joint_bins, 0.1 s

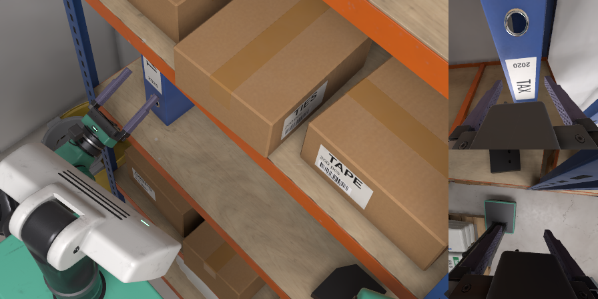R joints 43 101 -29 123 -75 98 -152, 302 -289 1210, 0 0 -100, 0 -100 0, 80. L joints -33 41 -6 98 48 57 168, 436 387 1099, 91 1 42, 0 100 -1, 80. Torso joints 929. Camera -20 -316 2280, 36 35 -87, 74 -68 3

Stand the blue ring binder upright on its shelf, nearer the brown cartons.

128 127 129 127 127 129 128 255 119 128 131 131 127 132 128 255 128
